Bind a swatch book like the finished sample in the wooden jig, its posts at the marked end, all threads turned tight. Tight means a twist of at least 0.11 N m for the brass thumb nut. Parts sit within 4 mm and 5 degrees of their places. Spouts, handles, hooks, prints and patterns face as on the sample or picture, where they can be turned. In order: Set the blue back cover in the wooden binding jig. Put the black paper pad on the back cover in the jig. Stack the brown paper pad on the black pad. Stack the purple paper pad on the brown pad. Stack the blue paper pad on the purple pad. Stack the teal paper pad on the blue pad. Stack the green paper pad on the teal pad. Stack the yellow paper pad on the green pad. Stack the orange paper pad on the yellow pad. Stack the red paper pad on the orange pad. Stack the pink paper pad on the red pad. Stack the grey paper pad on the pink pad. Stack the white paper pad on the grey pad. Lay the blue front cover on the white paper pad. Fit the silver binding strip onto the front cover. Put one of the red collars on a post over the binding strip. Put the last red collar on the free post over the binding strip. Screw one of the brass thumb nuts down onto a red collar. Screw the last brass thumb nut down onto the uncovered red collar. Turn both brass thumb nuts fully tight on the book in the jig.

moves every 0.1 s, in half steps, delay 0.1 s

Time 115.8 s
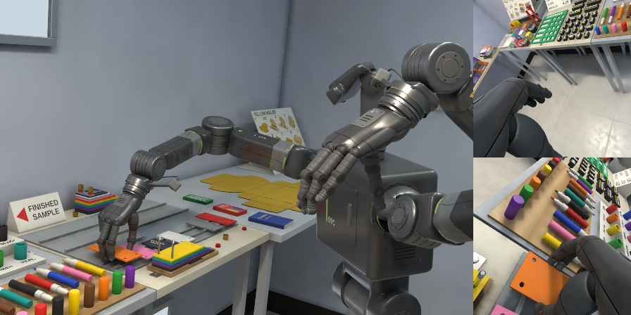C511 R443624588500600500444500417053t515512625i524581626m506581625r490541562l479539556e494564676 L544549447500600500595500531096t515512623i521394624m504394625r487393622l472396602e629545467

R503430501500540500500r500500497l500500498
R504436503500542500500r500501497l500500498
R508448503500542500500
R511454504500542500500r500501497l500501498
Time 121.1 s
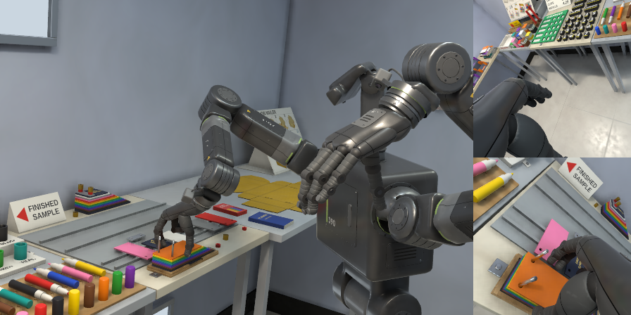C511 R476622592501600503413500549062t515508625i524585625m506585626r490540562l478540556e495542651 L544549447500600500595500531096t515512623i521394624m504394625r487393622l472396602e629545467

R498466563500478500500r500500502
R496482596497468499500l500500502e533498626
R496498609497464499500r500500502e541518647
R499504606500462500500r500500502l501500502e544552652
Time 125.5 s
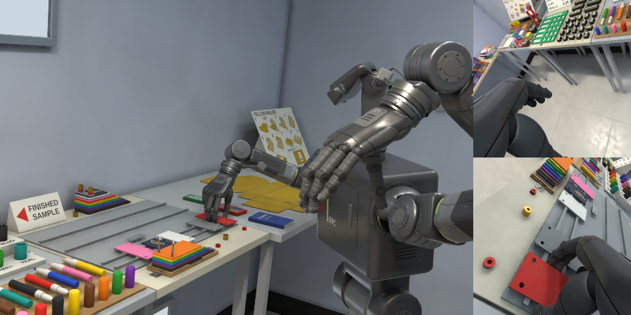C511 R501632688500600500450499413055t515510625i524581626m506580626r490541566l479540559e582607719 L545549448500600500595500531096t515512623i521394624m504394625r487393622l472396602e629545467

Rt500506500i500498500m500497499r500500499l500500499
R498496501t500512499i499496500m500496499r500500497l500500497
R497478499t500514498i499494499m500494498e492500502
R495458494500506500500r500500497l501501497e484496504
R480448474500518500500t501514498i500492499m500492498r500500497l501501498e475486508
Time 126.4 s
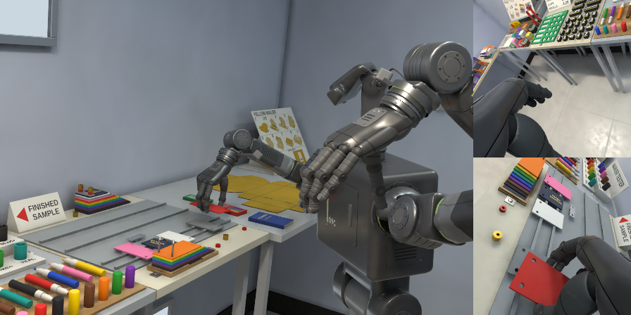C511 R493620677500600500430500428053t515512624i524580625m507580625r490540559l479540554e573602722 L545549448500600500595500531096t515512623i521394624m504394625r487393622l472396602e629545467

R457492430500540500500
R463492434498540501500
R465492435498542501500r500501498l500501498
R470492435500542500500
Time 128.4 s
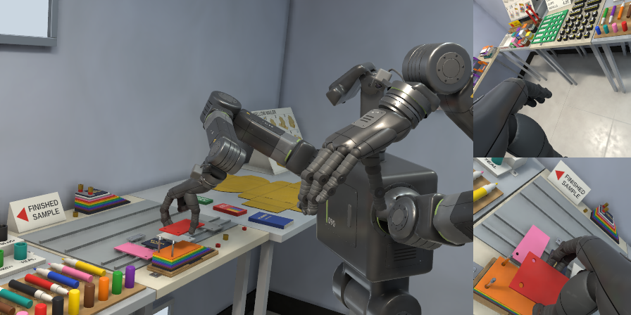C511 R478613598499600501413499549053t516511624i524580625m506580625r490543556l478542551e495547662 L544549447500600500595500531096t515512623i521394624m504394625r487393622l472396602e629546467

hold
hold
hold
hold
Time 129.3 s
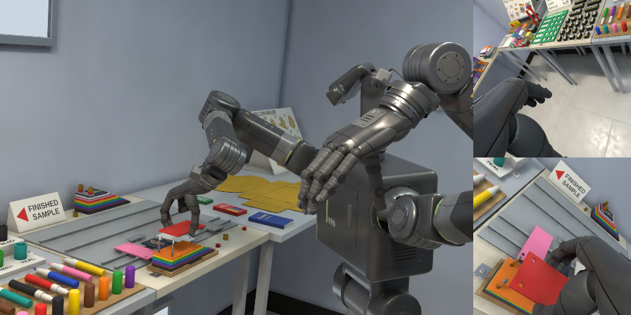C511 R478612597499600500413499550053t516511624i524580625m506580625r490543556l478542551e494547661 L544549447500600500595500531096t515512623i521394624m504394625r487393622l472396602e629545467

hold
Rt500514498
hold
R499500498
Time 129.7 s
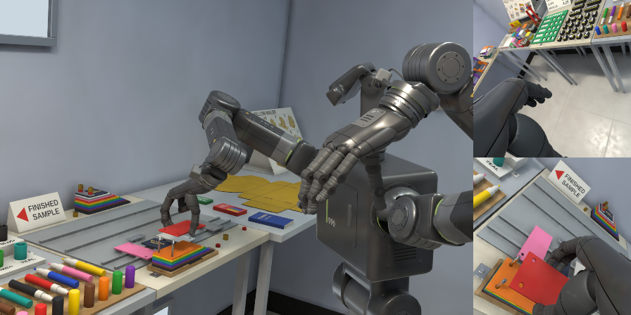C511 R478612597499600500413499550053t516511624i524580625m506580625r490543556l478542551e494547661 L544549447500600500595500531096t515512623i521394624m504394625r487393622l472396602e629545467

R495502489
R489504483
R488504481500498500500
R491504487
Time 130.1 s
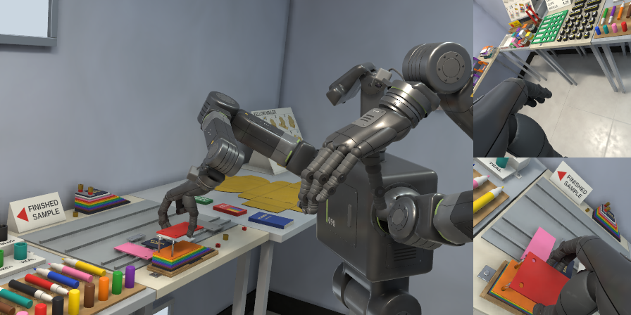C511 R476613594499600500413499549053t516511624i524580625m506580625r490543556l478542551e494547658 L544549447500600500595500531096t515512623i521394624m504394625r487393622l472396602e629545467

hold
R498504501
R501504502
R501506502
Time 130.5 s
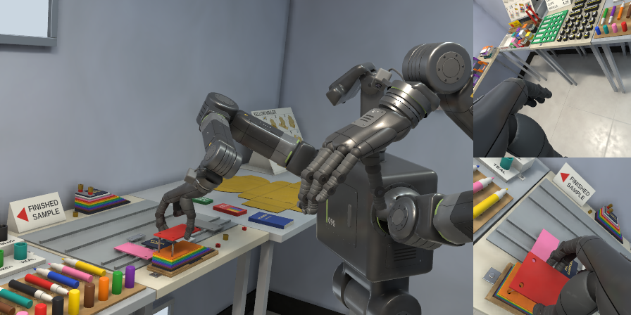C511 R475614593499600500413499549053t516511624i524580625m506580625r490543556l478542551e493548657 L544549447500600500595500531096t515512623i521394624m504394625r487393622l472396602e629545467

R501506502
R502506504
Rt499514499m501494499
hold
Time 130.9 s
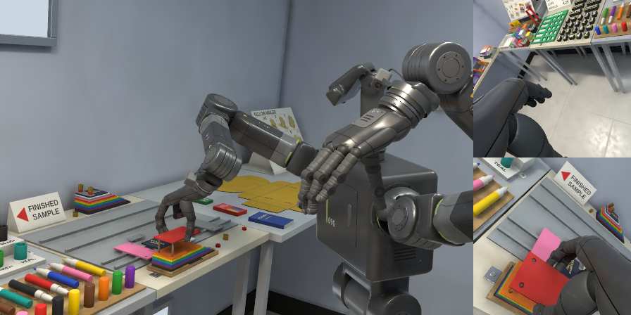C511 R476616593499600500413499549053t516511624i524580625m506580625r490543556l478542551e493549657 L544549447500600500595500531096t515512623i521394624m504394625r487393622l472396602e629545467

hold
R501510502
R500522500
R500530500
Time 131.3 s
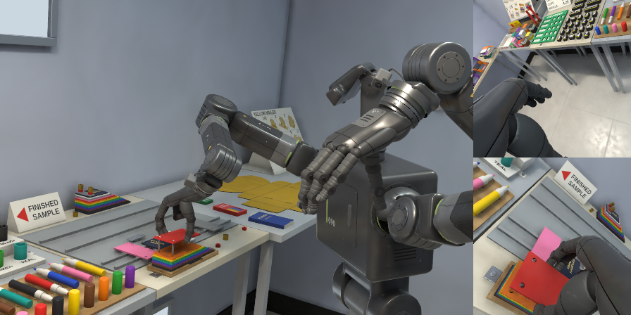C511 R476618593499600500413499549053t515511624i524580625m507580625r490543556l478542551e492550656 L544549447500600500595500531096t515512623i521394624m504394625r487393622l472396602e629545467

R501530502t500511499i499495499m499495499
R502524504t501504500i500498500m500498500
R501516502t501500500i500501500m500501500
R501510502t501499500i500501500
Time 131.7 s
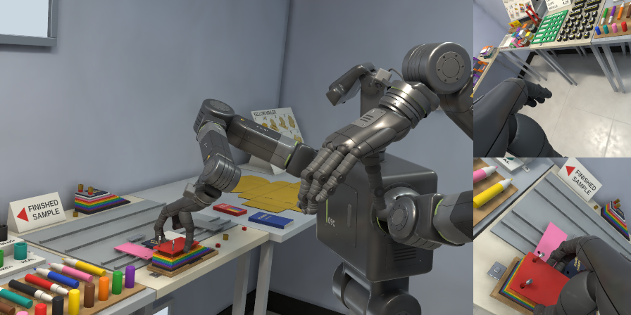C511 R476623593499600500413499549055t515511624i524580625m507581626r490543556l478542551e491553655 L544549447500600500595500531096t515512623i521394624m504394625r487393622l472396602e629545467

R501506502t500498500i500502500m500502500
R501502502t500498500i500503500m500502500
Rt500497500i500503500m500503500
Rt500499500m500503500r500499502l500499501
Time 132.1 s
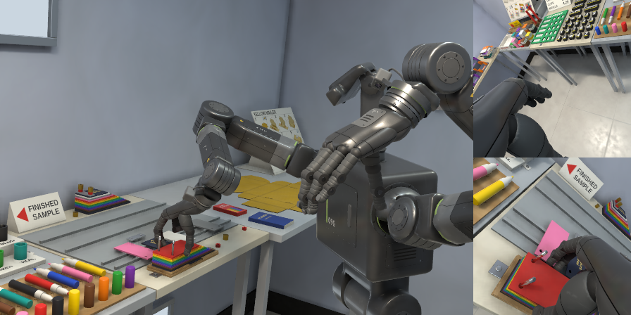C511 R476624592499600500413499549060t515508624i524583625m507583626r490543556l478542551e491553655 L544549447500600500595500531096t515512623i521394624m504394625r487393622l472396602e629545467

Rr500499504l501497503
Rt500501500l501498505
R502488504500498500500m499500500r500499507
R502470504500494500500r500499505l500500502e508480507
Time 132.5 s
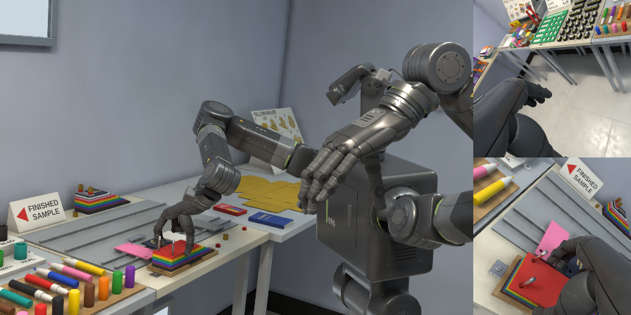C511 R476623592499600500413499549061t515508624i524584625m507585626r490541561l479539555e491553655 L544549447500600500595500531096t515512623i521394624m504394625r487393622l472396602e629545467

R497458504500484500500r500499505l500500502e512476519
R494462505499472498500e513482531
R491472509499464498500l500500502e513490545
R486480512500460500500l500500502e514494551
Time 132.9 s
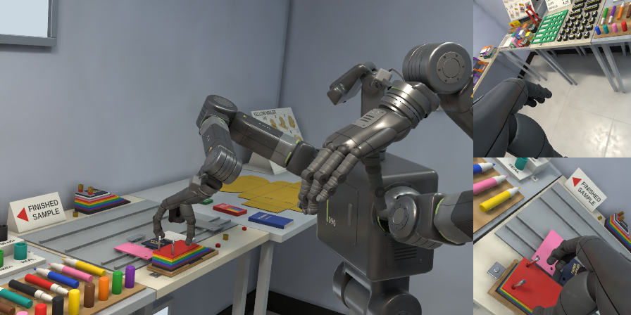C511 R475617593500600500406500533061t515508624i524584625m506585626r490540566l478539557e494549661 L544549447500600500595500531096t515512623i521394624m504394625r487393622l472396602e629545467

R482486513498460501500
R479494512500460500500l501500502
R478498513500460500500
R477502516500460500500
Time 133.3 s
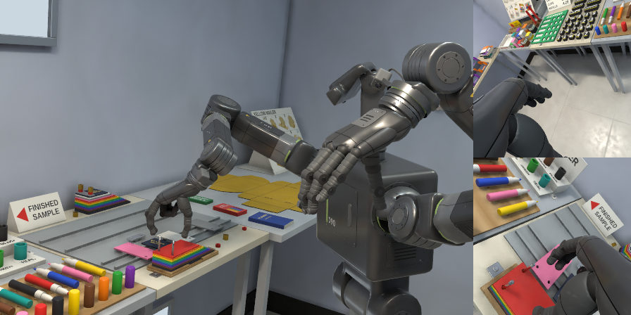C511 R470615595500600501400500505061t515508624i524584625m506585626r490540566l479539559e496551672 L544549447500600500595500531096t515512623i521394624m504394625r487393622l472396602e629545467

R477506516498460501500
R475508517498458501500
R475512517500458500500e518520549
R475512517500460500500e519514542
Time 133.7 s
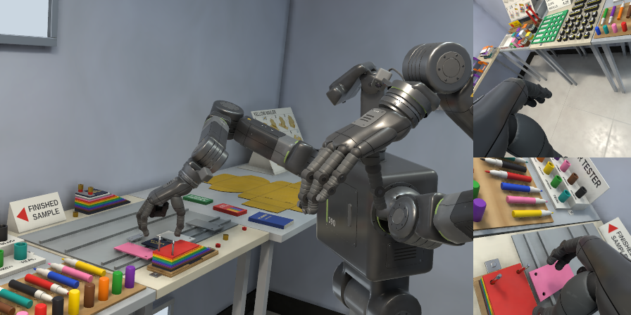C511 R465617598500600500403500477061t515508624i524584625m506585626r490540566l479539560e499556682 L544549447500600500595500531096t515512623i521394624m504394625r487393622l472396602e629545467

R476510514498460501500
R478510513498460501500
R478510513500460500500
R480512514500460500500
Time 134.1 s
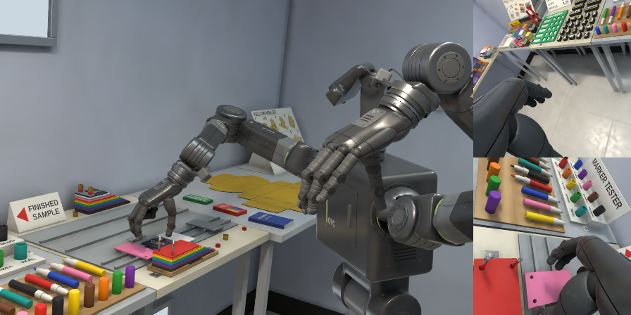C511 R461619601500600500413500451061t515508624i524584625m506585626r490540566l479539560e502559689 L544549447500600500595500531096t515512623i521394624m504394625r487393622l472396602e629546467

R480514514500460500500
R481514512498460501500
R481514512498460501500
R481514512500460500500
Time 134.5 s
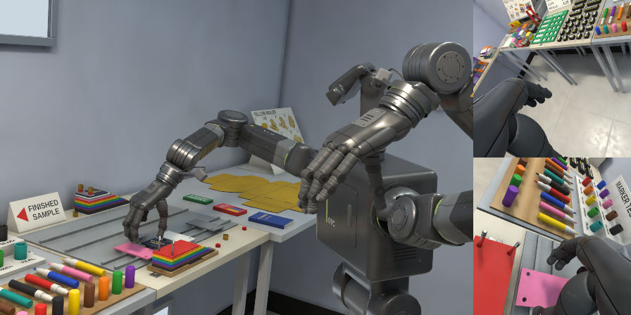C511 R457622603500600500430500428061t515508624i524584625m506585626r490540566l479539560e504563693 L544549448500600500595500531096t515512623i521394624m504394625r487393622l472396602e629546467

R483514511500462500500e498512501
R485516510500466500500e497510499
R487514509498474501500
hold
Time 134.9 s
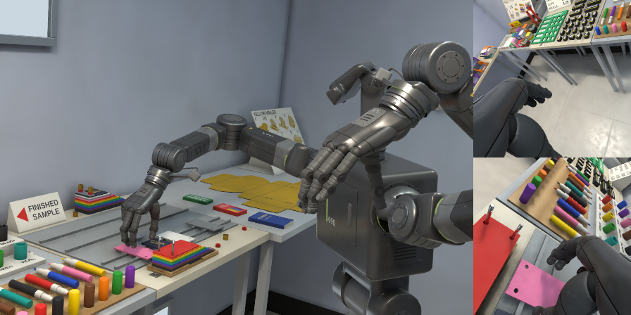C511 R453626604500600500449500414061t515508624i524584625m506585626r490540566l479539560e503566693 L544549448500600500595500531096t515512623i521394624m504394625r487393622l472396602e629545467

hold
hold
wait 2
R503510501
R503522501500498500500
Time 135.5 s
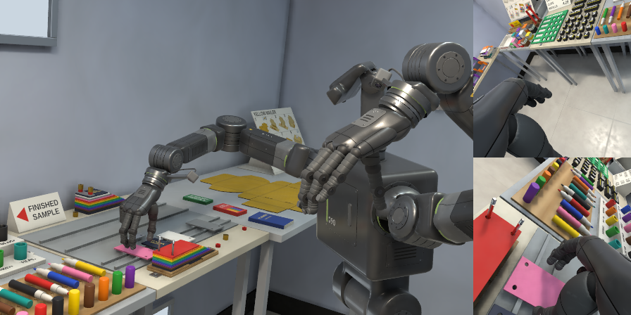C511 R453626605500600499450499413061t515508624i524584625m506585626r490540566l479539560e503566693 L544549448500600500595500531096t515512623i521394624m504394625r487393622l472396602e629545467

R503530501
R502526499t500503500i500497500m500497500
R501518502t500505500i500494500m500495500
Rt500505500m500495500
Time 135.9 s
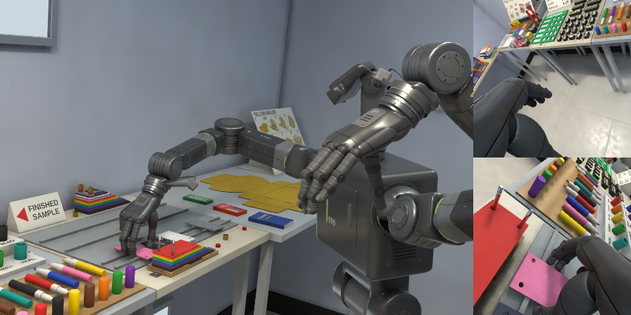C511 R453632604500600499451499413057t515510624i524582625m506583626r490540566l479539560e503568692 L544549448500600500595500531096t515512623i521394624m504394625r487393622l472396602e629545467

Rt500501500i500495500m500495500
Rt500503500i500499500m500499499
Rt500509500i499497500m500497499r500500498l500500498
R501496502t501515499i499495500m500496499r500500497
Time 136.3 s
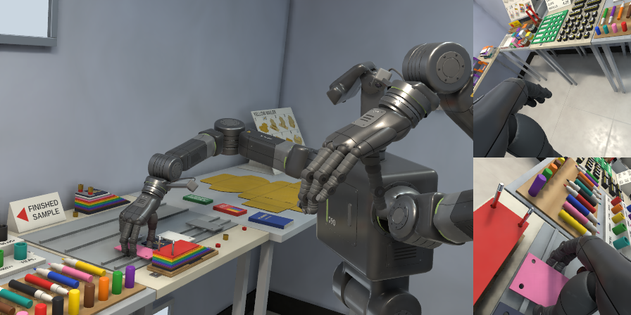C511 R453632604500600499451499413055t515511624i524581625m506581625r490540566l479539559e503569692 L544549448500600500595500531096t515512623i521394624m504394625r487393622l472396602e629545467

R501476502500504500500i499494500m500494499l501500497
R500454500500510500500t501514499i500493500m500493499r500500497l501500497
R500438500501522502500i500492499r500500497e507466501 Le500502500
R500434500500534500500l500500498
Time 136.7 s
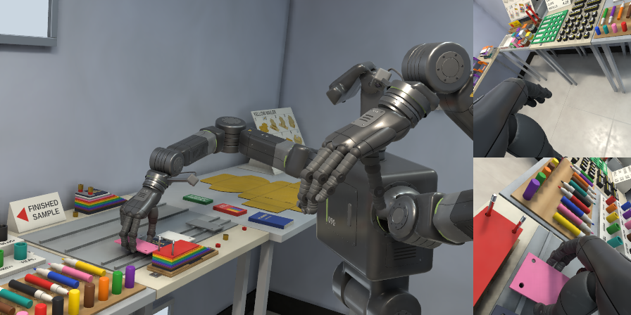C511 R453625605500600500444500417053t515512625i524581626m506581625r490540562l480539556e504565693 L544549448500600500595500531096t515512623i521394624m504394625r487393622l472396602e629545467

R501436502500540500500r500500497l500500498
R501442502500542500500
R503448501500542500500r500500497l500501498
R504454500500542500500
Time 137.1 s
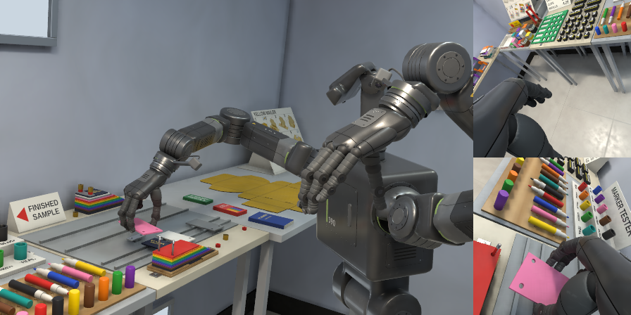C511 R453613605500600500423499436053t515512625i524580625m506580625r491540559l479539554e505559692 L544549448500600500595500531096t515512623i521394624m504394625r487393622l472396602e629546467

R508460498500542500500
R512466496500540500500r499501498l500501498e497468479
R516472496500540500500e497464477
R518476496502542499500
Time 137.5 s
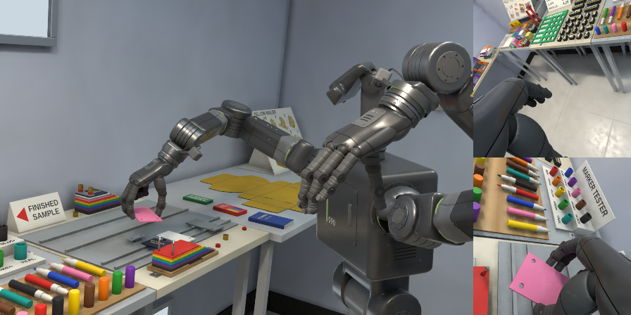C511 R455606604499600499408499460053t515512625i524580625m506580625r490541557l479541551e505553689 L544549448500600500595500531096t515512623i521394624m504394625r487393622l472396602e629545467

R522482496502542499500r500502499l500501499
R523486493500542500500
R528490493500542500500
R530494492500542500500
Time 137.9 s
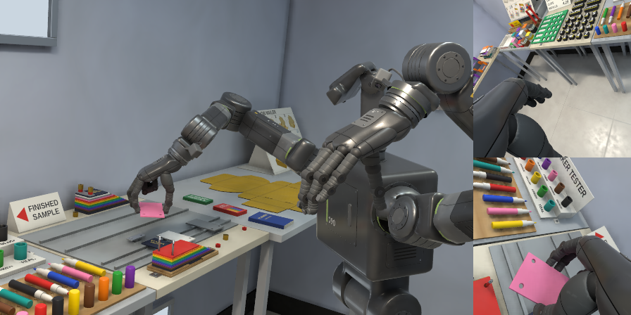C511 R460603602499600500401499489053t515512625i524580625m506580625r490542556l478542551e503548683 L544549447500600500595500531096t515512623i521394624m504394625r487393622l472396602e629545467

R536498491500542500500
R536504491500542500500e490472453
R538508490500540500500
R538514490500542500500
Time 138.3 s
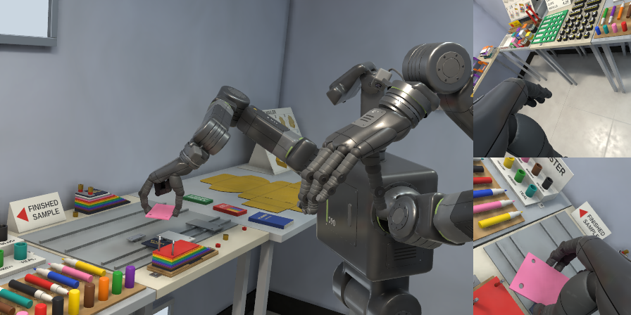C511 R467604600499600500402499518053t515512625i524580625m506580625r490543556l478542551e501542674 L544549447500600500595500531096t515512623i521394624m504394625r487393622l472396602e629546467

R541522489499542498500
R541528489499540498500
R538530490500534500500
R532530493500526500500
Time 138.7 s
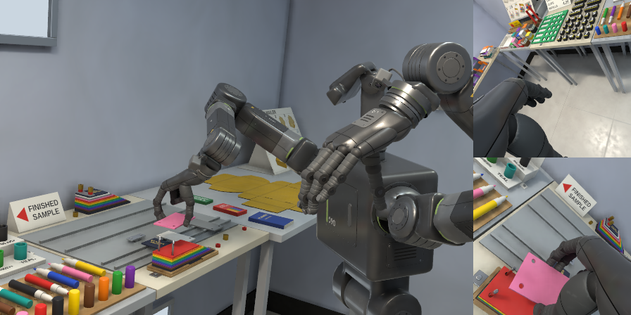C511 R475609597499600500410499544053t515512625i524580625m506580625r490543556l478542551e497542663 L544549447500600500595500531096t515512623i521394624m504394625r487393622l472396602e629545467

R521520498
hold
hold
hold
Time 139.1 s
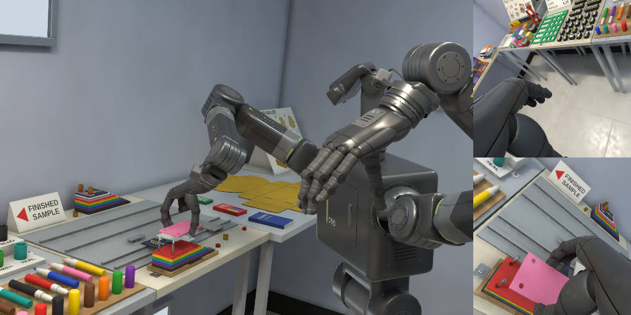C511 R478612597499600500413500549053t515512625i524580625m506580625r490543556l478542551e496542660 L544549447500600500595500531096t515512623i521394624m504394625r487393622l472396602e629545467

R500498500500502500500
hold
hold
hold
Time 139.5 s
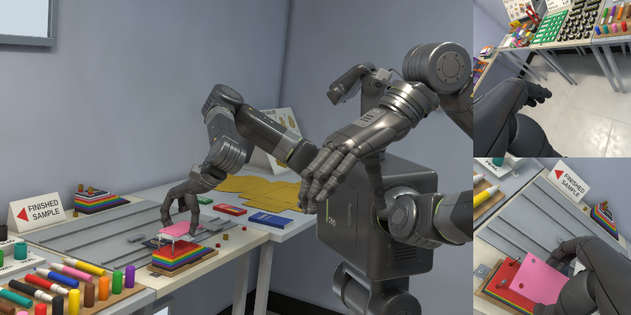C511 R478612597499600500414499550053t515512625i524580625m506580625r490543556l478542551e496542660 L544549447500600500595500531096t515512623i521394624m504394625r487393622l472396602e629545467

R496502496
R491504487e497498481
R489504478e497496475
R490502480
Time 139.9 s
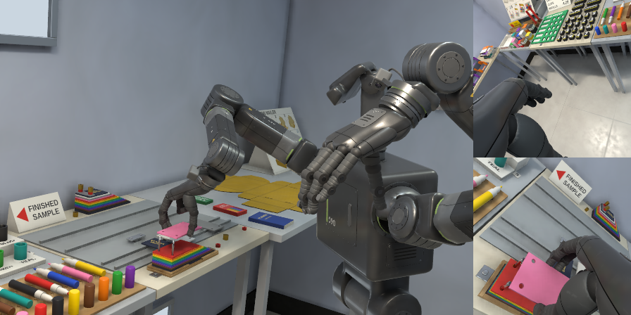C511 R476613594499600500414499550053t515512625i524580625m506580625r490543556l478542551e496542657 L544549447500600500595500531096t515512623i521394624m504394625r487393622l472396602e629545467

R495502489
R497504499
R499504503
R501506502
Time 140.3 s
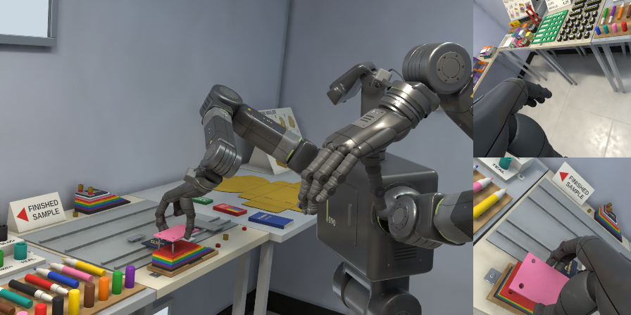C511 R475614592500600500414500550053t515512625i524580625m506580625r490543556l478542551e495543655 L544549447500600500595500531096t515512623i521394624m504394625r487393622l472396602e629545467

R501506502
R501506502
hold
hold
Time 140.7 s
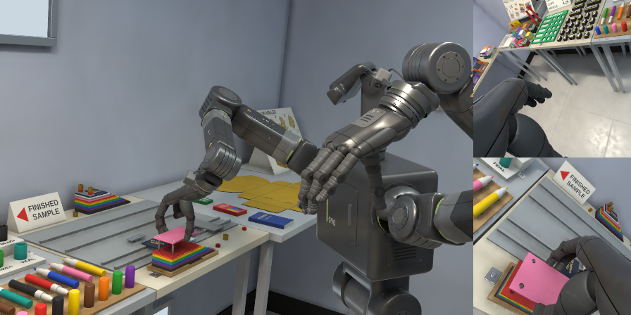C511 R475615592499600500414499550053t515512625i524580625m506580625r490543556l478542551e495543655 L544549447500600500595500531096t515512623i521394624m504394625r487393622l472396602e629545467

hold
R501508502
R501518502
R501526502
R501526502t501511499i499495500m500496500
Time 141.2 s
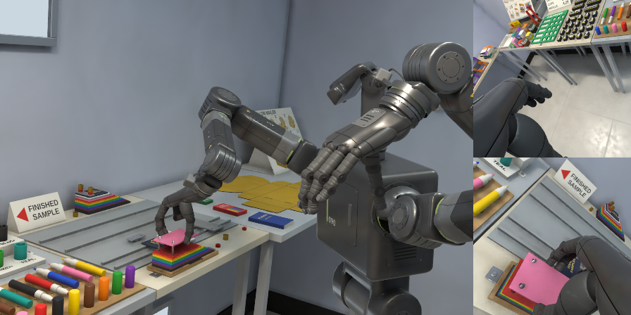C511 R476618592500600500413500550053t515512625i524580625m506580625r490543556l478542551e494545654 L544549447500600500595500531096t515512623i521394624m504394625r487393622l472396602e629545467

R501522502t500504500i500498500m500498500
R501514502t500499500i500501500m500501500
R501508502t500498500i500501500
R501506502t500498500i500502500m500502500
